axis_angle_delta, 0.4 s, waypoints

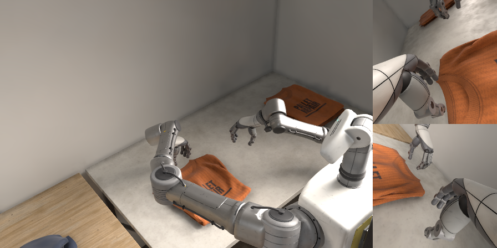R 648 -165 111, 12 7 -99, 85 50 14, 53, tips 13 16 134, 25 86 135, 6 86 135, -11 86 131. L 777 88 68, 0 0 -100, -22 97 0, 54, tips 13 -15 134, 25 -86 135, 6 -86 135, -11 -86 131. Base. Camera -292 746 1195, 67 -44 -60, -60 -80 -8

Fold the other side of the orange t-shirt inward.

right position: 0.0 0.0 0.0; gripper: 5.3; thumb: 0.0 0.0 0.0; index: 0.0 0.1 0.0; middle: 0.0 0.1 0.0; ring: 0.0 0.0 0.0
left position: 0.2 0.0 -5.0; rotation: -0.98 -0.08 -0.16 1.8; gripper: 5.4; thumb: 0.0 0.0 0.0; index: 0.0 0.0 0.0; middle: 0.0 -0.1 0.0; ring: 0.0 0.1 0.0
base: 0.0 0.0 0.0
